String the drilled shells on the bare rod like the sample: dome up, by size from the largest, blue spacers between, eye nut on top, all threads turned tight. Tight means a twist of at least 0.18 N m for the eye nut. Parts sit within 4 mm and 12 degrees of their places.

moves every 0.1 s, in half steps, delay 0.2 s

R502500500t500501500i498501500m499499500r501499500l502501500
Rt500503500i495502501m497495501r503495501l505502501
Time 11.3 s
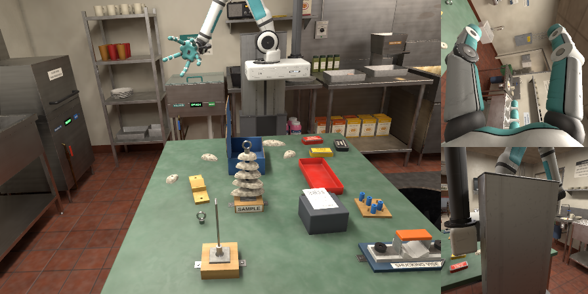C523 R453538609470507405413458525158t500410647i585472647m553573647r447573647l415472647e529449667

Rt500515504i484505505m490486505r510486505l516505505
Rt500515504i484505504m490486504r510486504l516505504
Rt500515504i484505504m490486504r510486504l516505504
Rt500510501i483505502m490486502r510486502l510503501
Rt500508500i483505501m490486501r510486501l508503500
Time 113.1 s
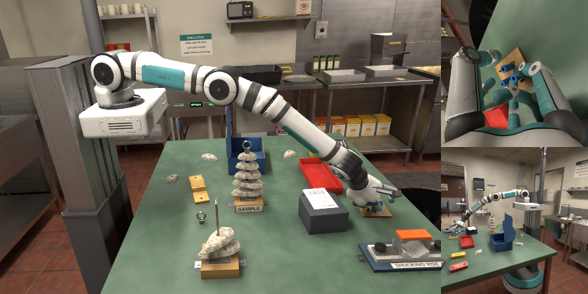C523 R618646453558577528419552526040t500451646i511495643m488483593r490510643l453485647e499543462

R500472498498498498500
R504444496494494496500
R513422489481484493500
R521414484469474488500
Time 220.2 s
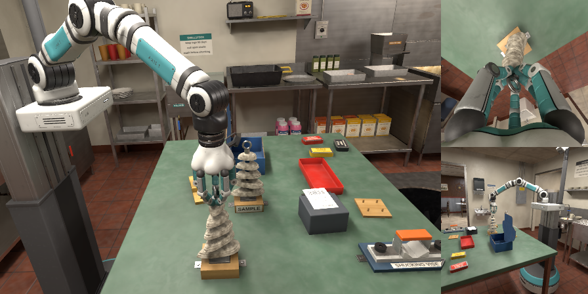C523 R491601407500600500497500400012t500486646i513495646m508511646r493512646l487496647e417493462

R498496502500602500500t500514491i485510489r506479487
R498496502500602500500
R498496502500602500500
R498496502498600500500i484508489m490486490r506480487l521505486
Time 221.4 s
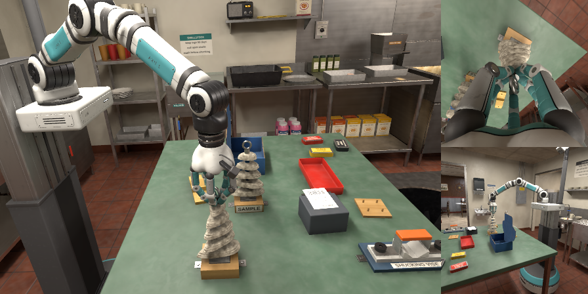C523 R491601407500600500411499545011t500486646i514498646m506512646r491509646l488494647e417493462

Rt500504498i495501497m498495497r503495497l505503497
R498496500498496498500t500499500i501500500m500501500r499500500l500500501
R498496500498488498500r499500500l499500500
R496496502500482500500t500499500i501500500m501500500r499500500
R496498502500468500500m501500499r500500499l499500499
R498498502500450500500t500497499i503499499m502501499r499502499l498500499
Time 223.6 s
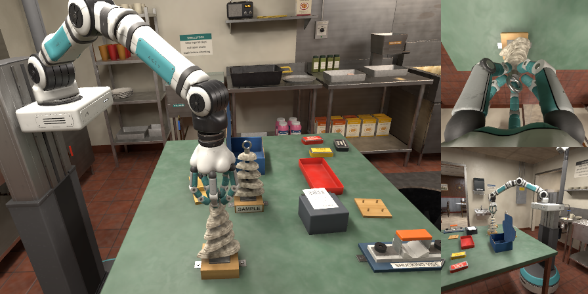C523 R491601407500600500565500424027t500479646i520494647m512518647r487518647l479493646e417493462

R498496502500400500500
R496496502500400500500
R496498502500400500500
R498498502500400500500
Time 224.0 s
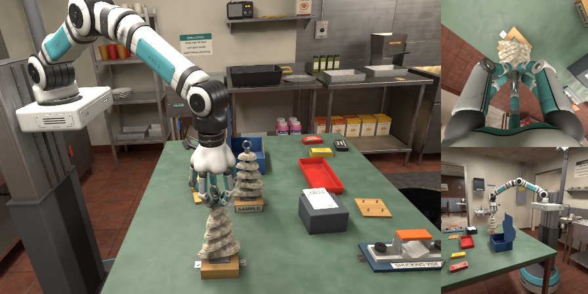C523 R491601407500600500600500490027t500479646i520494647m512518647r487518647l479493646e417493462

R498498502500400500500
R498498502500400500500
R498498500500400500500
R498496500500400498500
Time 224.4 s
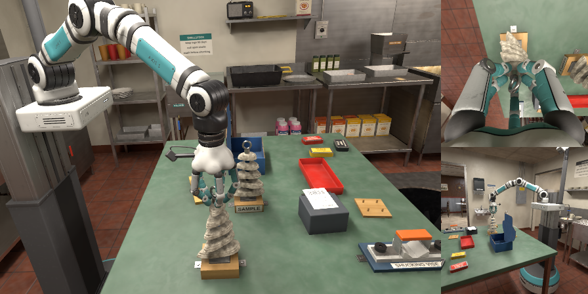C523 R491601407500600500584500554027t500479646i520494647m512518647r487518647l479493646e417493462

R496496502500402498500
R496498502500434500500
R498498502500474500500
hold
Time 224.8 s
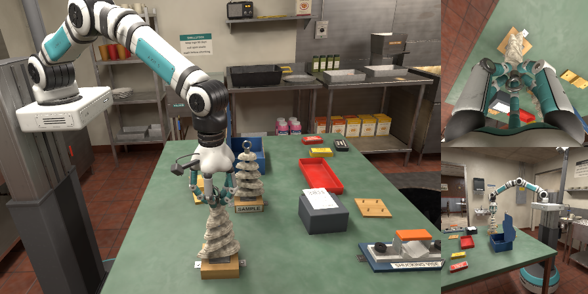C523 R490601407500600500514500599027t500479646i520494647m512518647r487518647l479493646e417493462

hold
R498498502500504500500t500501500i499500500m499498500r501499500l501500500
R498498502500506500500t500504500i496501500m497496500r503496500l504501500
R498498502500506500500t500505500i495501500m497495500
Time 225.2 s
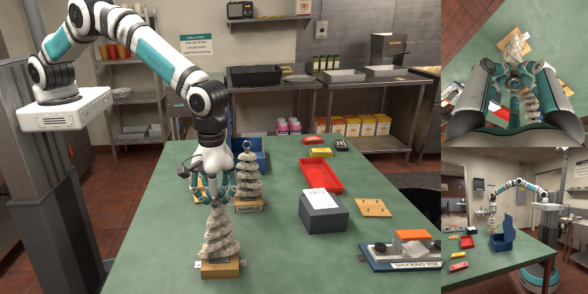C523 R491601407500600500502500600027t500479646i520494647m512518647r487518647l479493646e417493462

R498498502500508500500i495501500m497495500r503496500l505502500
R496498500500514500500t500505500i495501500m497495500r503495500l505502500
R496496500498520500500t500505500i495502500m497495500r503495500l505502500
R498496502498530500500i495502500m496495499r501499500l505502500
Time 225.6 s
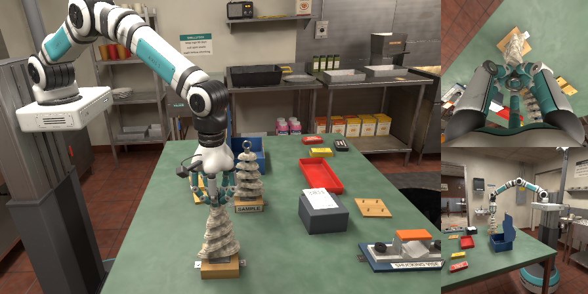C523 R491601407500600500506500600020t500482646i517495647m510514647r490515647l482494647e417493462

R498498502500542500500t500502499i496502498m497495497r503495497l505501498
R498498502500566500500t500507495i488504492m492490492r508489492l512503493
R498498502500590500500t500510493i485506489m489487489r509486490l515503490
R498498500500600500500l516503490
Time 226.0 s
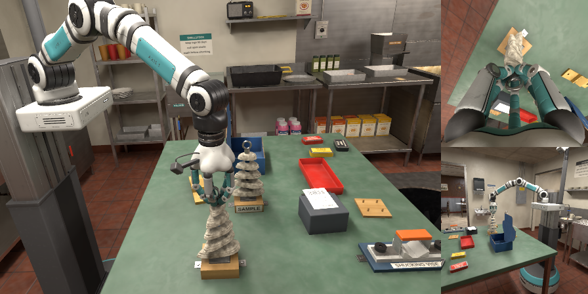C523 R490601407500600500530500595014t500485647i514495648m509511648r491513648l485496648e417493462

R496496500500600498500t500512493i483507488m487487488r510485489l518503488
R496496502500600498500t500513492i481507487m486485487r511484488l520503487
R498496502500600500500t500513493i482507488
R498496502500600500500m486486488l520502488
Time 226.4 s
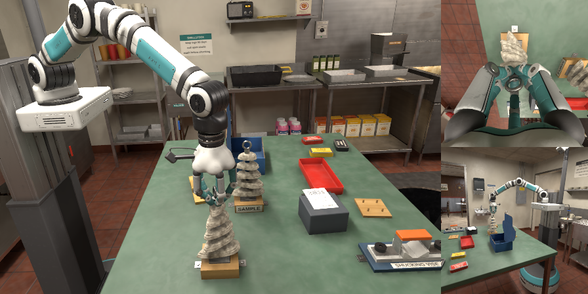C523 R491601407500600500586500552012t500486646i513495646m509510647r492511646l486497646e417493462

R498496502500600500500
R498496500500602500500
R498496500500602500500
R496494502500600500500
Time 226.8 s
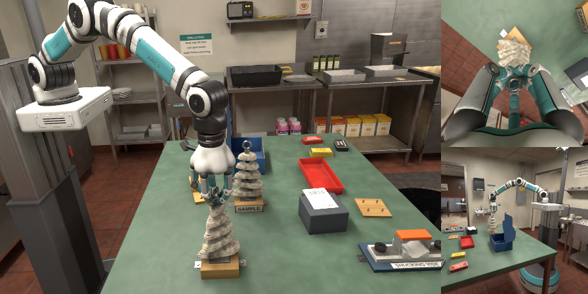C523 R491601407500600500597500478011t500486646i513495646m508510646r492511646l486497646e417493462

R496494502500600500500
R498496502500600500500
R498496502500600500500t500513492m485486488r512485489l520501488
R498494502500600500500
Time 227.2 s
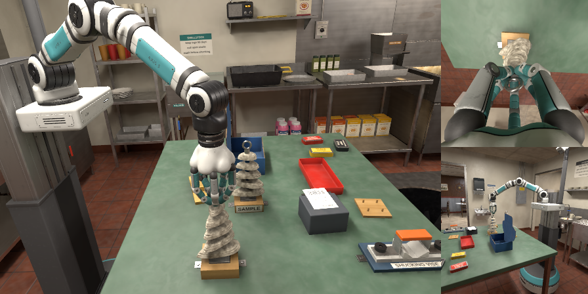C523 R490601407500600500562500422011t500486646i513495646m508510646r492511646l486496646e417493462

R498494502500600500500
R498496502500602500500
R496494502498602500500
R496494502498600500500
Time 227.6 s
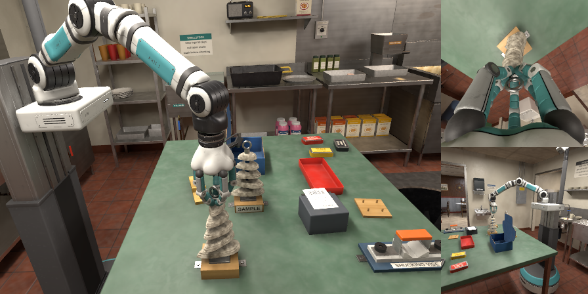C523 R491601407500600500490500400011t500486646i513495646m508510647r492511646l486496646e417493462

R498494502500600498500
R498494502500600498500m485486487l521501487
R498494502500600500500
R498494502500600500500
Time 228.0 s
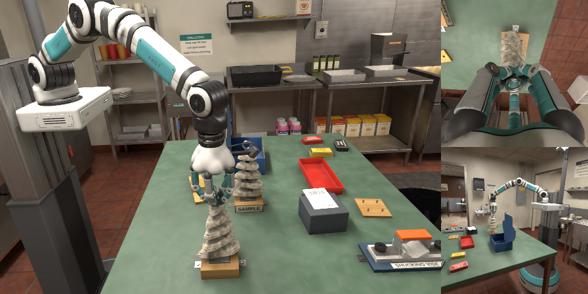C523 R490601407500600500424500436011t500486646i513495646m508510647r492511647l486496646e417493462

R498494502500600500500
R496494502500598500500
R498494502500566500500
R498494502498526500500
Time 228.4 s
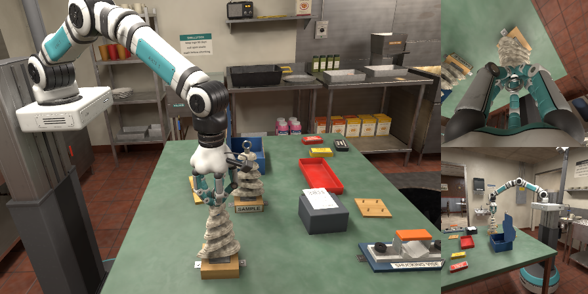C523 R491601407500600500401500516011t500486646i513495646m508510647r492511647l486496646e417493462

hold
hold
Rm484487487l521500487
hold
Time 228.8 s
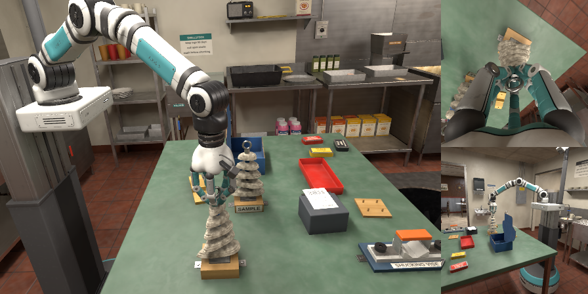C523 R491601407500600500411500545011t500486646i513495646m508510647r492511647l486496646e417493462

hold
R498492502
hold
Rm486486487r514486488l521502487
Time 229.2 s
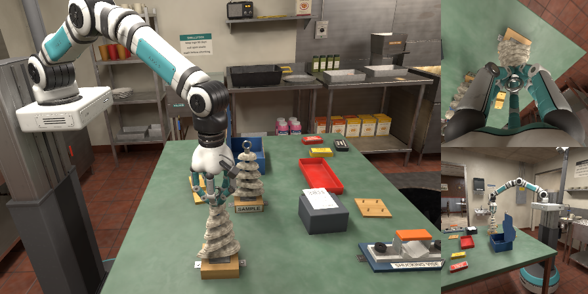C523 R490601407499600500410500545011t500486646i513496646m507511647r491511647l486495646e417493462

hold
hold
R496492502500498500500t500508495i488504493m491491493r509492493l513501493
R496492502500496500500t500501499i498501499m498498499r502498499l502500499
R498494502500490498500t500499500i501500500m500501500r500501500l499500500
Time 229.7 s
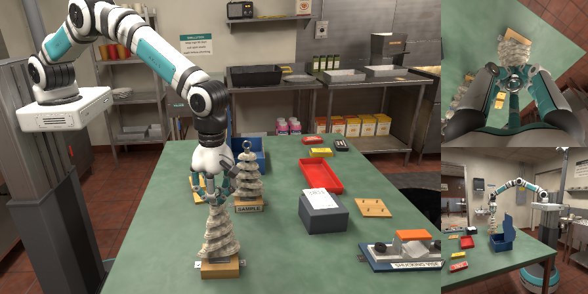C523 R491601407499600500410500544011t500486646i513496646m507511646r491511647l486495646e417493462

R498494502500482498500m500501500
R498494502500468500500t500500499i501500499m500501499r500500499l500500499
R496498502500450500500t500499499m501500499r500500499l499500499
R498500502500426500500t500496500i504498500m503502499r498503499l496499500
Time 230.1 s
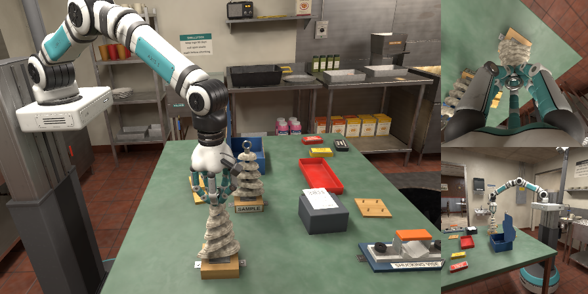C523 R491600407500600500406500534016t500484646i515495647m508513647r490513647l484494647e417492462

R498498502500408500500t500493500i505498500m505505499r497506499l495498500
R498498502500400500500m506506500
R496498502500398500500t500498500m503504500r499503500l498499500
R496498502500398500500t500500501m501501501
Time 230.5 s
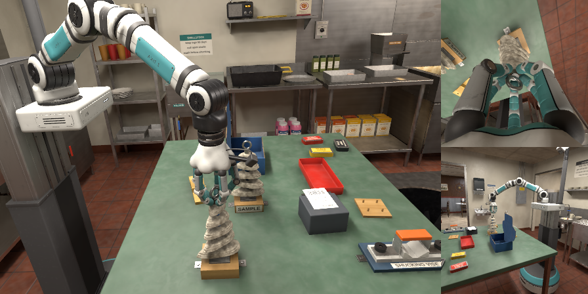C523 R491600407500600500403500475024t500479646i518494646m511515646r488515646l481493646e417493462

R498498502500398500500
R498498502500400500500
R498498502500400500500
R498498502500398500500
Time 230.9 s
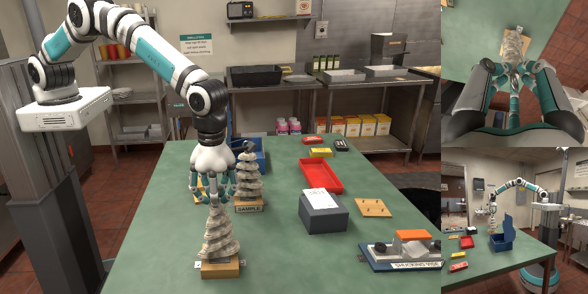C523 R491600407500600500449500414028t500478647i520494646m513518647r487517646l480493646e417493462

R496498502500398500500
R496496502500398500500
R498496500500398500500
R498498500500398500500
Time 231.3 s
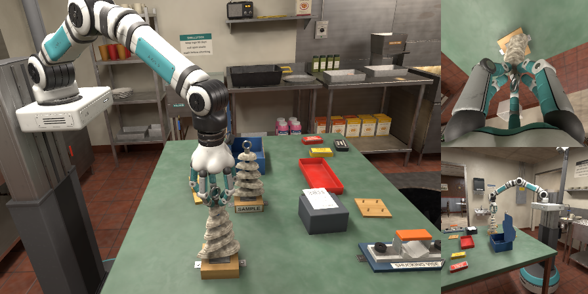C523 R490600407500600500524500403028t500478647i520494646m513518647r487517646l480493646e417493462

R498498502500400500500
R498498502500400500500
R498498502500398500500
R498498502500398500500
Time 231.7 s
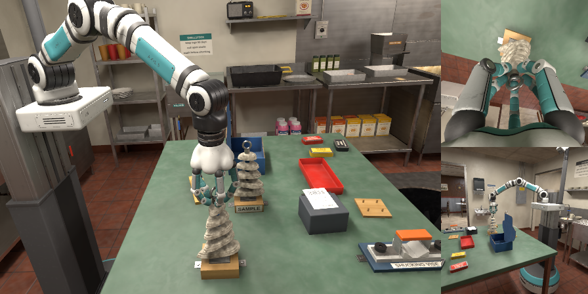C523 R491600407500600500585500448028t500478647i520494646m513518647r487517646l480493646e417493462

R498496502500398500500
R498496502500398500500
R498496502500398500500
R496498502500398500500
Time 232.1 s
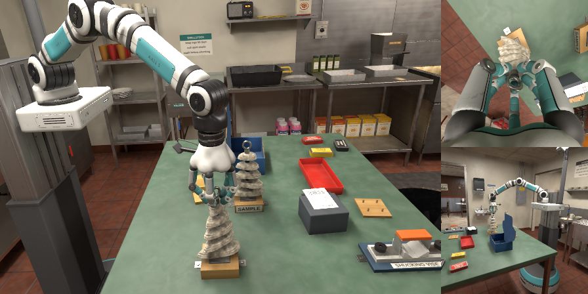C523 R491600407500600500597500523028t500478647i520494646m513518647r487517646l480493646e417493462

R496498502500400500500
R498498500500400500500
R498498500500398498500
R498498502500398498500
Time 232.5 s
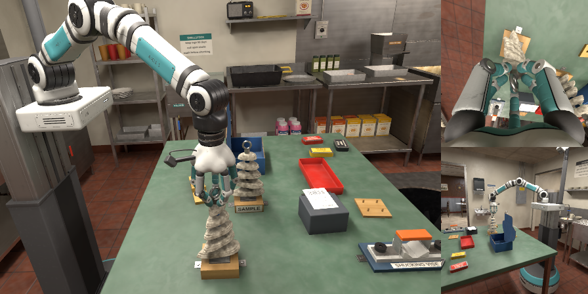C523 R490600407499600500561500579028t500478647i520494646m513518647r487517646l480493646e417493462

R498496502500406500500
R498496502500442500500
R498498502500480500500
hold
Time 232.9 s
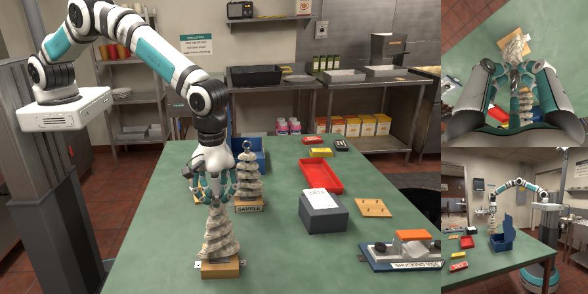C523 R491600407500600500485500599028t500478647i520494646m513518647r487517646l480493646e417493462

hold
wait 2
R496500502
hold
hold
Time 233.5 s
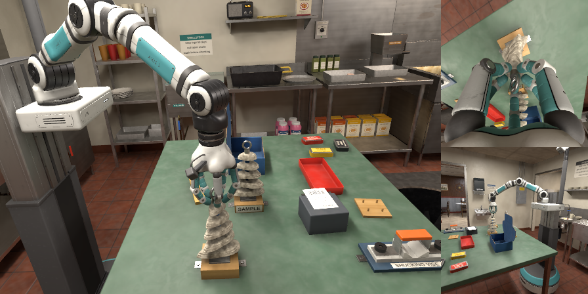C523 R491600407500600500481500598028t500478647i520494646m513518647r487517646l480493646e417493462

hold
R498498500500502500500t500504500i497501501m497497500r502498501l503501501
R500498500500504500500t500506500i496501501m497495500r502497501l504502501
R498498502500506500500i496501500m497495500r503496500l505502500
R498498502500508500500t500506499i494502499m496495499r504495499l506503499
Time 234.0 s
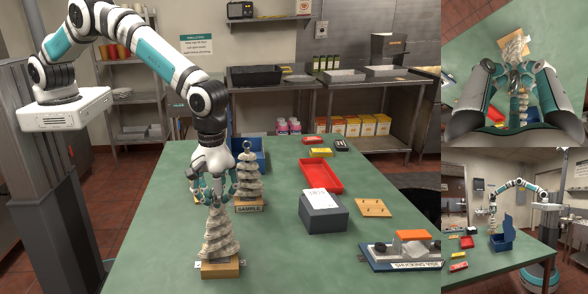C523 R490601407500600500482500598027t500479647i520494646m513517647r487517646l480493647e417493462

R498496502500512500500t500506499i494502499m496495499r504495499l506502499
R498496502500518500500t500505500m499499500r503496500l505502500
R498498502498530500500t500501500i499501499m498498499r500499500l502501499
R498498502498544500500t500506496i492503495m493492494r504493495l509503494
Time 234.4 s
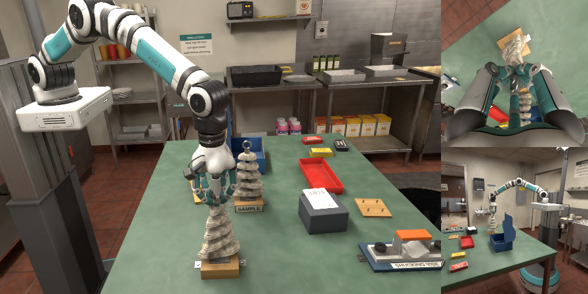C523 R491601407499600501489499599015t500485647i515495647m510513647r491513647l485495647e417493462

R496498502500568498500t500511493i485505490m488485489r509486490l516504490
R496498502500590498500t500514491i481507487m485482486r511483487l519506487
R498496502500600500500
R498496502500602500500i482506489m486484487
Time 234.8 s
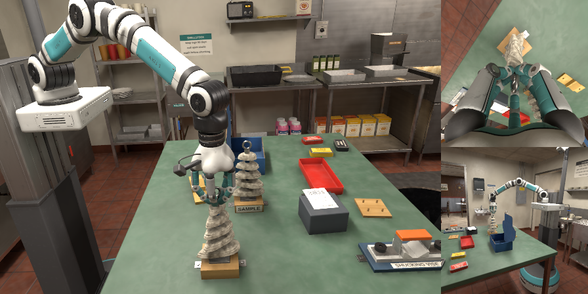C523 R491601407500600500524500597013t500486647i514495646m510512647r492512646l487496646e417493462

R498496502500602500500
R498496502500602500500
R498496502500602500500
R498496502500602500500
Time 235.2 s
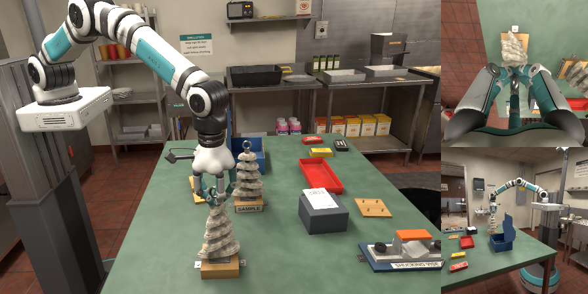C523 R491601407500600500585500553012t500487646i513496646m510511647r492511646l488496646e417493462

R498496502500602500500
R498496502500602500500
R498496502500600500500
R498496502500600500500
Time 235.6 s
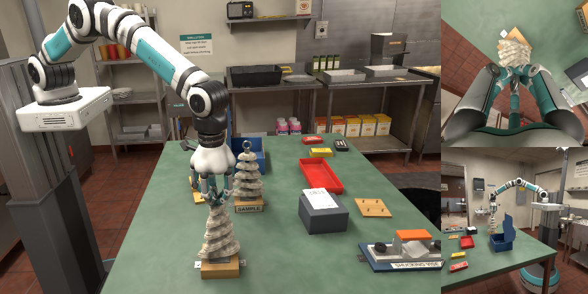C523 R491601407500600500597500478012t500487646i513496646m510511647r492511646l487496646e417493462

R498496502500602500500
R498496500498602500500
R498496500498602500500m485484486r511485488l517507489
R498496502500602498500
